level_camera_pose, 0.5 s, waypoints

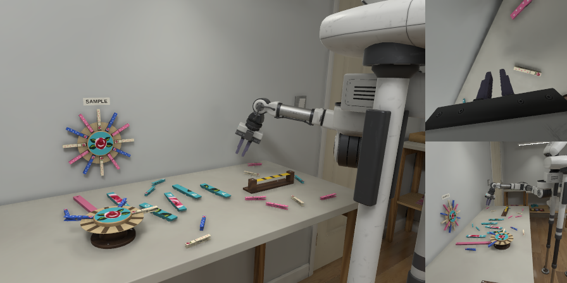R 129 306 1262, -35 92 16, 92 37 -15, 17. Base. Camera 398, 0 20 98, 100 -2 0
R532576566465592516592537485017 B500500500

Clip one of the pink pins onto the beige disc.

R549579587459591509555532423017
